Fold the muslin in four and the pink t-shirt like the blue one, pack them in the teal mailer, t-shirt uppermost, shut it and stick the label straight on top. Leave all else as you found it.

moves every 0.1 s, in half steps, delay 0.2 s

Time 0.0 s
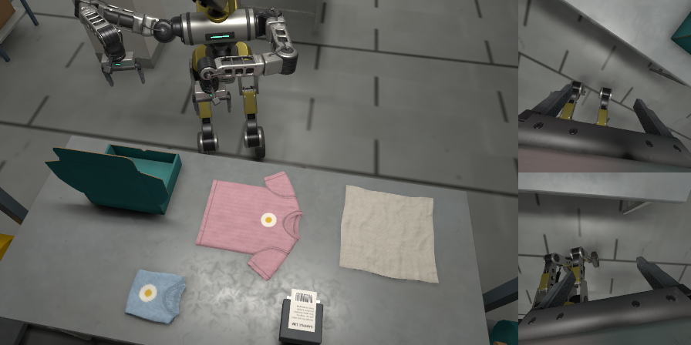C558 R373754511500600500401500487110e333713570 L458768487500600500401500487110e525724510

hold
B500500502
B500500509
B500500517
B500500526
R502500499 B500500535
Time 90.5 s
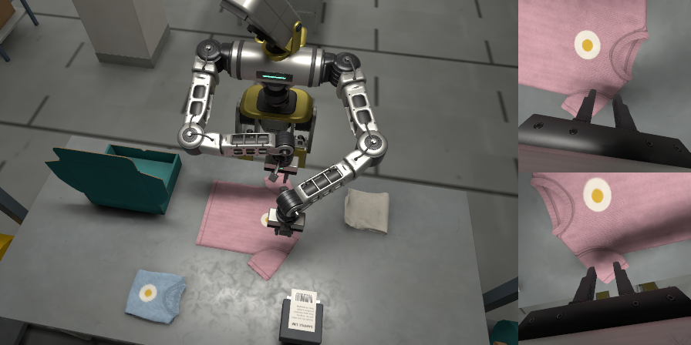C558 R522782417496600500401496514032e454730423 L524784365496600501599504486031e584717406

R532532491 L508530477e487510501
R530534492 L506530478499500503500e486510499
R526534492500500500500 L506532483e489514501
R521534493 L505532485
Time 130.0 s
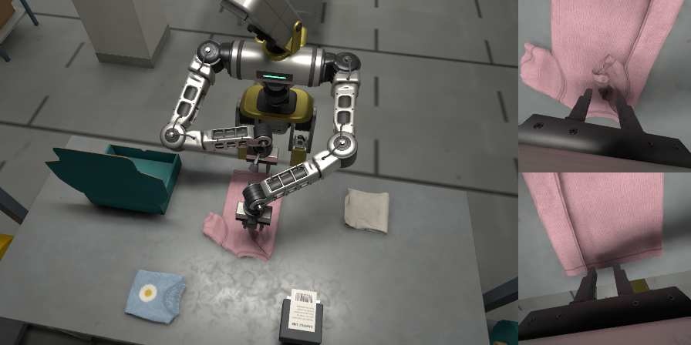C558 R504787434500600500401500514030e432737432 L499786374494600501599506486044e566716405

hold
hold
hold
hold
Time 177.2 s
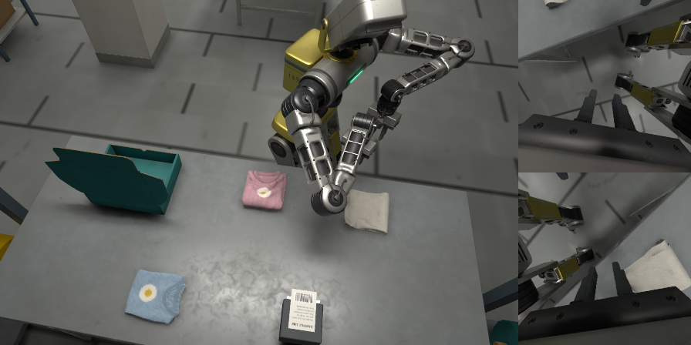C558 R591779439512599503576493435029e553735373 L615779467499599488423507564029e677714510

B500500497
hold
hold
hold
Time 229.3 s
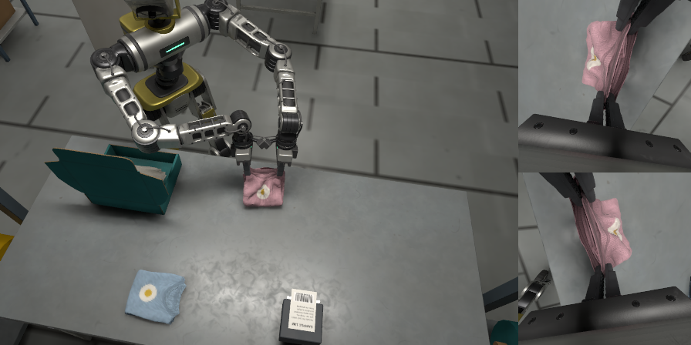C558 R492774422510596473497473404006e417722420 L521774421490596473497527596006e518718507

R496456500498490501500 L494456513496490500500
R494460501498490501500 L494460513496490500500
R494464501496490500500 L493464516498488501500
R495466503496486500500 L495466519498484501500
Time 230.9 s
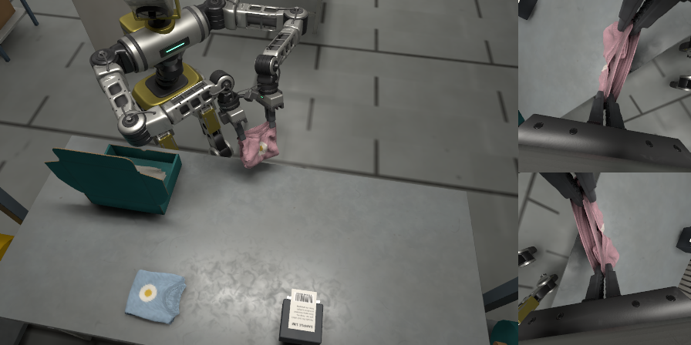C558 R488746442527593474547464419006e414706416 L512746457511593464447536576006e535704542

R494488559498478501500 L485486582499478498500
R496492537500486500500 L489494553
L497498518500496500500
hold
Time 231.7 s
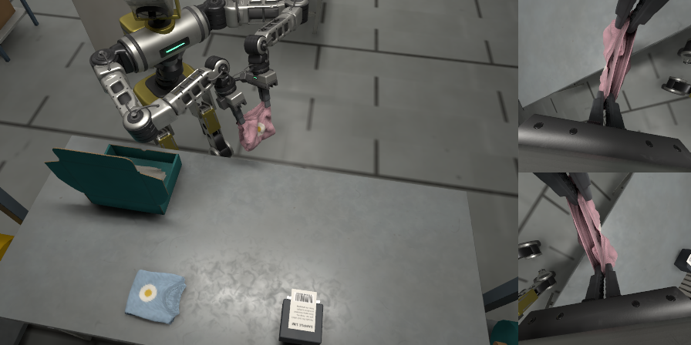C558 R487743454531592478557463427006e417705418 L509743472517592465436538567006e536703553

hold
hold
hold
hold
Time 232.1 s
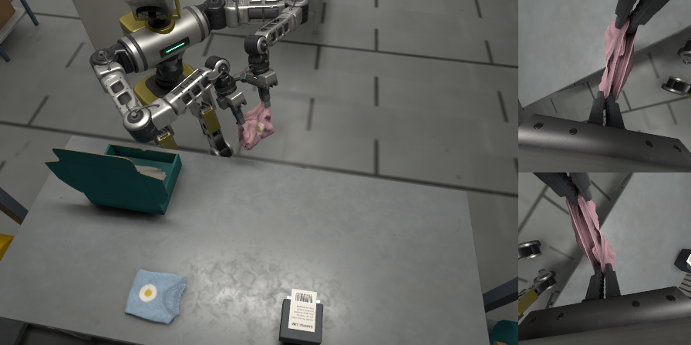C558 R487743453531592478557463427006e417705418 L509743472517592465436537568006e536703553

hold
hold
hold
hold
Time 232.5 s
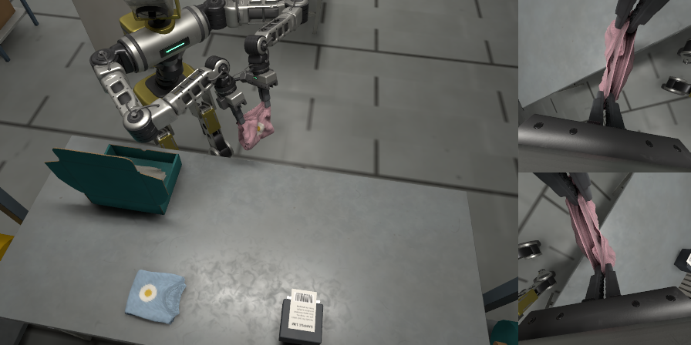C558 R487743453531592478557463427006e417705418 L509743472517592465436537568006e536703553

hold
hold
hold
hold
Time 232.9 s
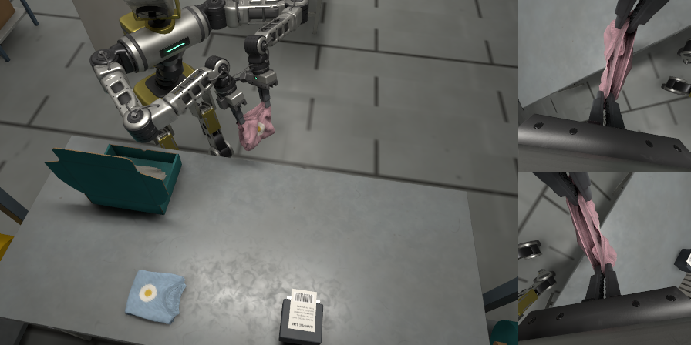C558 R487743453531592478557463427006e417705418 L509743472517592465436537568006e536703553

hold
hold
hold
hold
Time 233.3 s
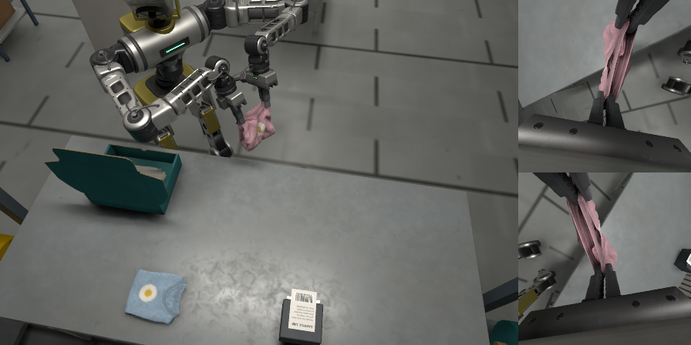C558 R487743453531592478557463427006e417705418 L509743472517592465436537568006e536703553

hold
B500500498
B499500490
B498500479
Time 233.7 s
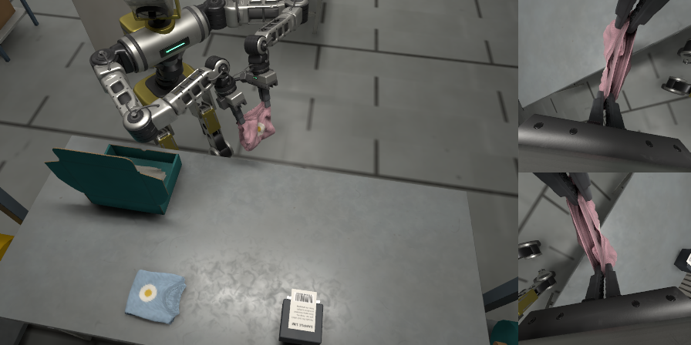C558 R487743453531592478557463427006e417705418 L509743472517592465437537568006e536703553

R497500499 L497500499 B497500468
B495500458
R499500498 L499500498 B494500448
B494500440
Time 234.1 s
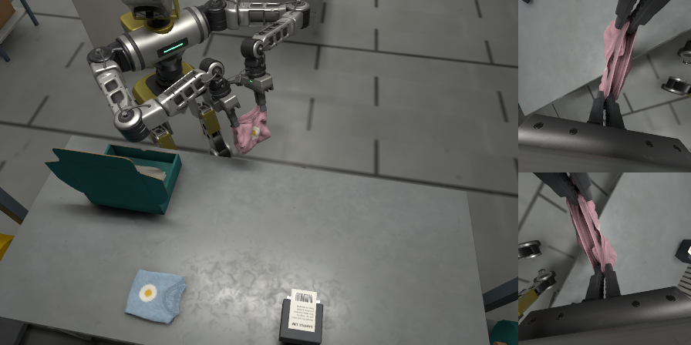C558 R481743449529592475552463423006e410705418 L504743466515592464441537572006e536703546

R499500498 B493501433
B493501428
R498500501 B492501424
B492500422
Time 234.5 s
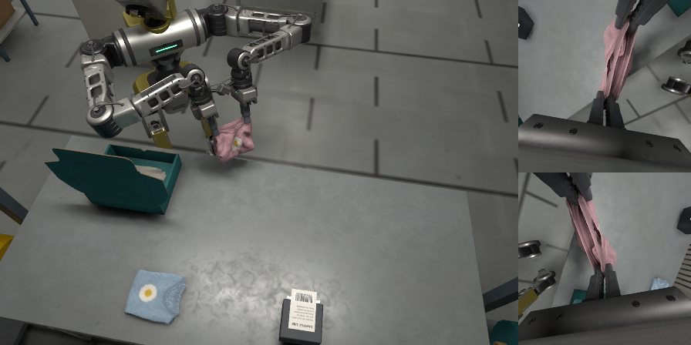C558 R461744438523592470534463414006e383705424 L487743450506592462458537583006e536703520

R497500499500502500500 B492500421
B492501421
L500500500 B492501424
B493501428
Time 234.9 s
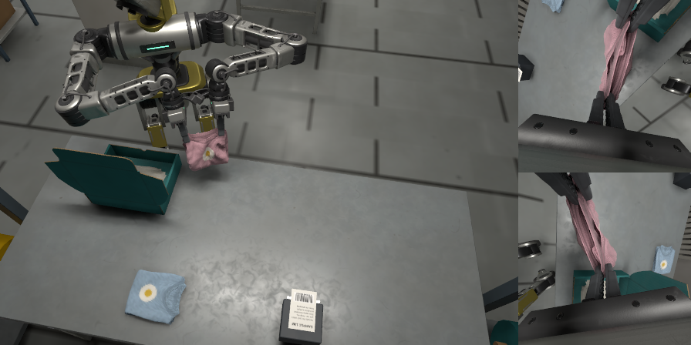C558 R439744432517592466515463408006e364705433 L467743439498592461476537590006e531703500

B493500434
R502500499 B494500440
B495500448
B496500458
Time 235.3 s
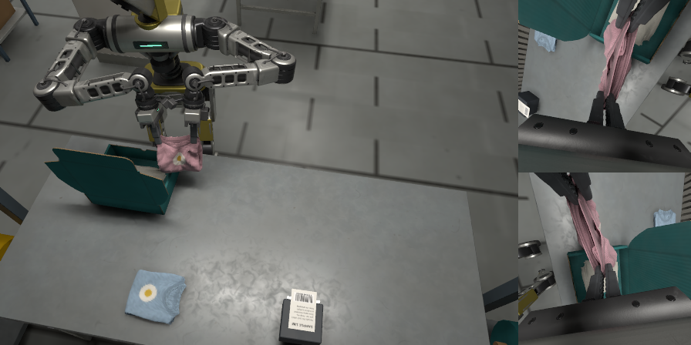C558 R414744431508592463493463407006e339705452 L443743431490592463498537593006e517703473

L503500501 B496500468
B498500479
R503500501 B499500490
L503500498
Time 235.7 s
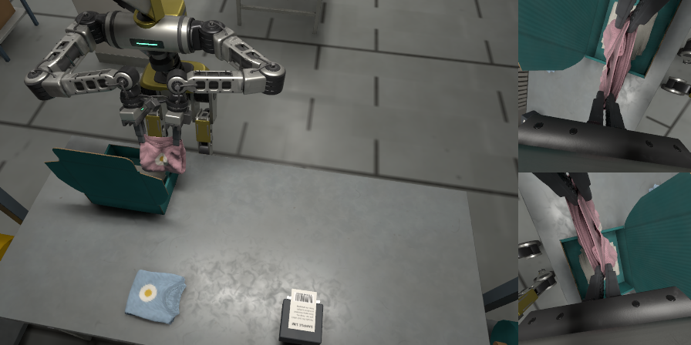C558 R404743433504592462484463408006e331705461 L432743429486592464507537592006e510703463

hold
hold
hold
R476500495497502499500 L475500493497500499500
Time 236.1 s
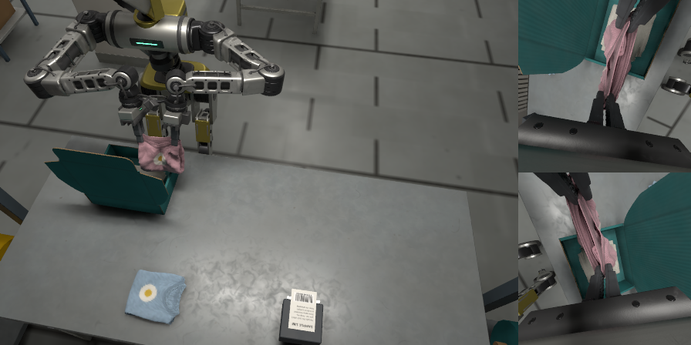C558 R404744433504592462484463409006e331705461 L433743429486592464507537592006e510703463

R453500490494502501500 L452500488494500501500
R443500489492502502500 L442500487494502501500
R447500489492502502500 L445500485493502500500
R453500486493504500500 L450500485491502500500
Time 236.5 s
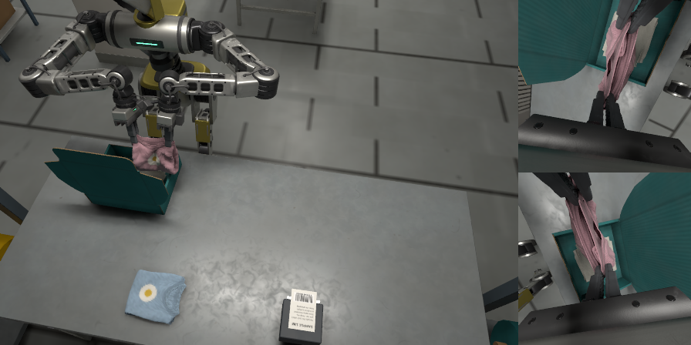C558 R397744431503591459483460410006e326705462 L426743427485591461507540591006e506702460

R453500486493504500500 L452500484492502502500
R457500485491502500500 L456502484492502502500
R462500485492502502500 L461502483492500502500
R465500483492502502500 L465502483494500501500
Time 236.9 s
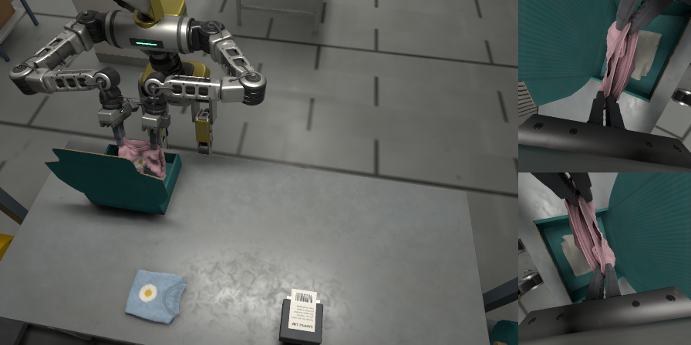C558 R386744428502588453482454413006e315706467 L414743423484588456508546589006e494703452

R467502482493502500500 L469504481493502500500
R470506480493502500500 L470508480493502500500
R472510479494502501500 L472512479494500501500
R474516478494502501500 L475516477494500501500
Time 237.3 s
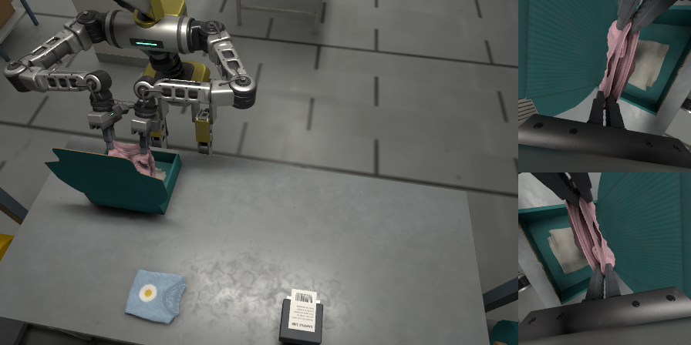C558 R379744424501586449481450416006e309707471 L407744419483586452509550586006e488703449

R475522477494502501500 L474522475494500501500
R477528476494502501500 L477526476494500501500e480510493
R480530477494502501500 L481530479494500501500e485508495
R485530481494500501500 L487530482494500501500
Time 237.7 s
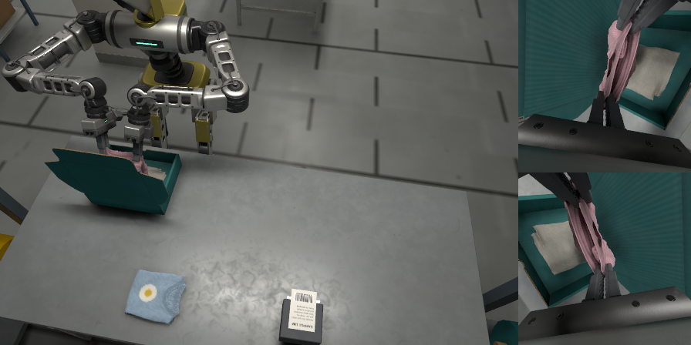C558 R374749419500584445480446418006e306710473 L401749414483584448508554584006e483706448

R490532487494500501500 L490530487494500501500
R495532491 L495530491
R499532494 L499534494
R500534496 L500534496
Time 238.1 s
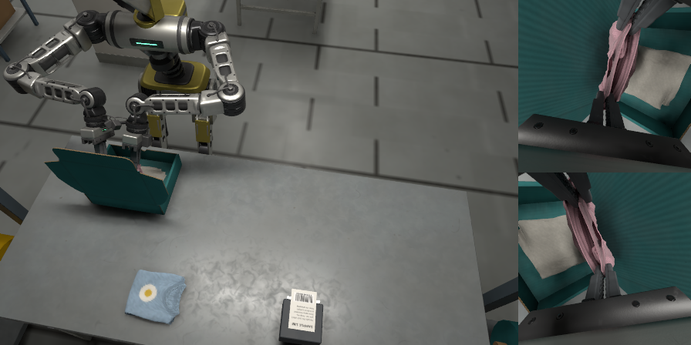C558 R371756416499582442481443420006e305714474 L399756411482582445508557582006e481709447

R501536497e503512501 L501536497
R499536498e501512502 L499536498
R500532500e501512502 L500534500
R500530504 L500532504
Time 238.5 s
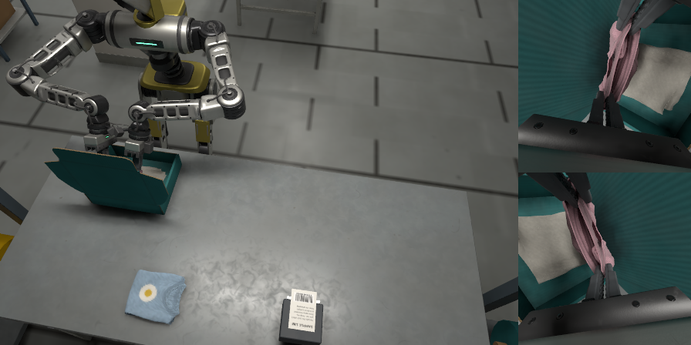C558 R371763415499582442481443420006e305716475 L399762411482582445508557582006e480712447

R500528509 L500528509
R502528515 L502526515
R504526519 L504526519
R504528523502500499500 L506528522503500501500
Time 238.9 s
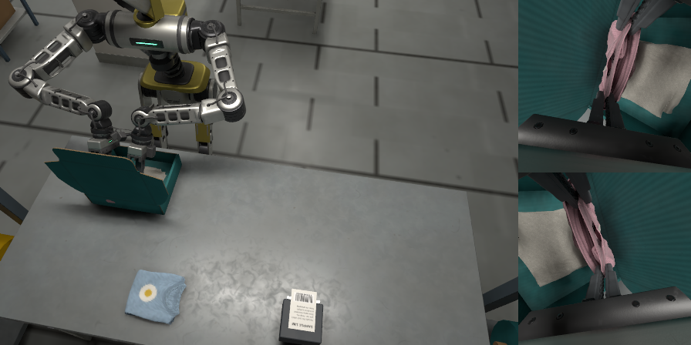C558 R371770417499581442481443420006e305720475 L399770412482582445508557582006e480716448

R503528521506500499500 L504528523506500499500
R503528521508500498500 L503526521508502498500
R504528523508500498500 L504528523508502498500
R502528524506500499500 L504528523506500499500
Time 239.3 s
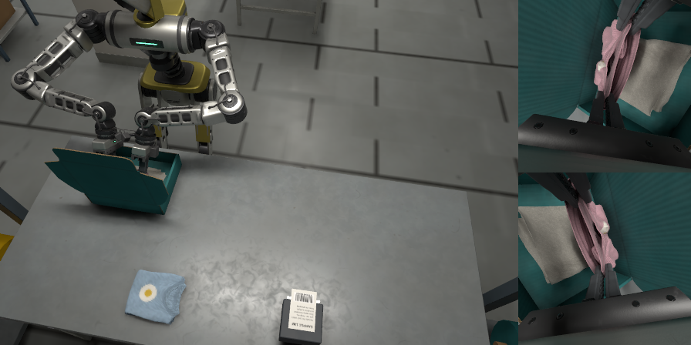C558 R372776422500584445480446418006e305723476 L400776417483584448508554584006e481719448

R502526524508500498500 L504526523506500499500
R504526523511498499500 L504528523511502499500
R503528521511498499500 L504528523512502498500
R503528521511500499500 L503528521512502498500
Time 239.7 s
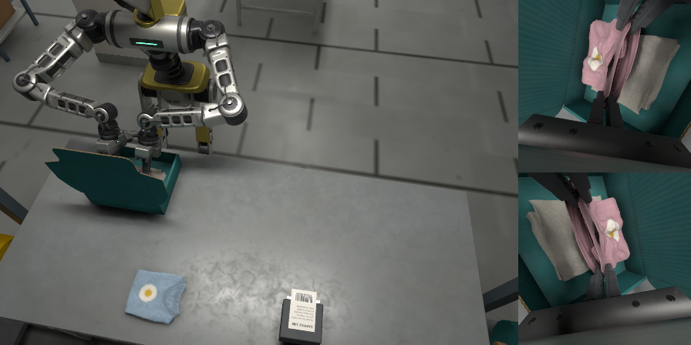C558 R373782427501587451480452415006e304726478 L401782422483587453510548587006e481722449

R502526520512500498500 L503528521512502498500
R504526519512498498500 L504524519512502498500
R503524517512498498500 L503522517512500498500
R503520517512500498500 L501520513511500499500
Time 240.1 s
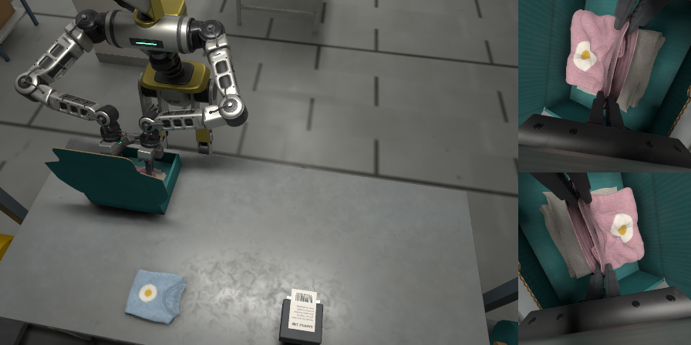C558 R373788431503591458481459411006e305728478 L401788427484591462511540591006e481725450

R502518512511500499500 L501518513509502500500
R502516512509500500500 L502516512509502500500
R501516511508500498500 L504516511510500497500
R500514509510498497500 L502514508510500497500
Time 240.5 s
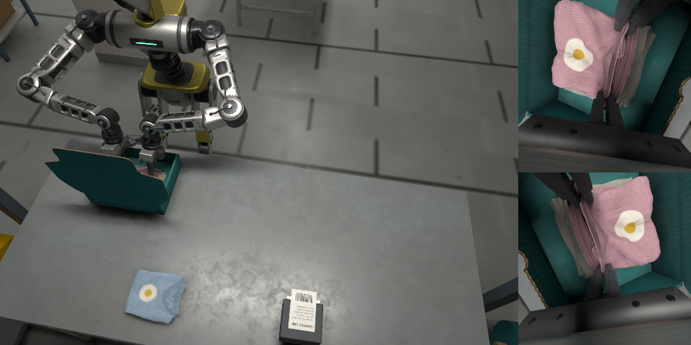C558 R374792434504594465481467408006e305729478 L402792430484594469512533594006e481727450

R500510507511498499500 L500510509509502500500
R500506504 L500506504
L501502502502500499500e498494497
Re499496498
